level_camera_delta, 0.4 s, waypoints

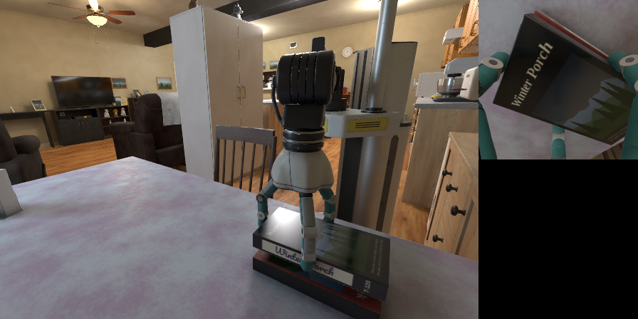R 93 233 321, 0 100 -1, 83 0 -56, 118, tips 0 -66 148, 59 35 147, -57 34 147. Camera 302, -1 29 96, 100 3 0

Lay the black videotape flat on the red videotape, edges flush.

R500509500500500500485t500506500i481494501m518496501
